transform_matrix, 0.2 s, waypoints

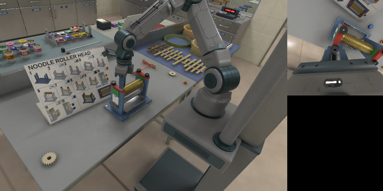R 429 209 211, 0 0 -100, 49 -87 0, 25. Base. Camera -50 713 717, 44 -64 -63, -76 -64 12
matrix: 0.872 0.490 0.003 0.429 0.490 -0.872 0.002 0.209 0.004 0.000 -1.000 0.211; gripper: 0.025
base: 0.000 0.000 0.000

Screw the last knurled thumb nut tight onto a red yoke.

matrix: 0.872 0.490 0.003 0.429 0.490 -0.872 0.002 0.210 0.004 -0.001 -1.000 0.209; gripper: 0.000
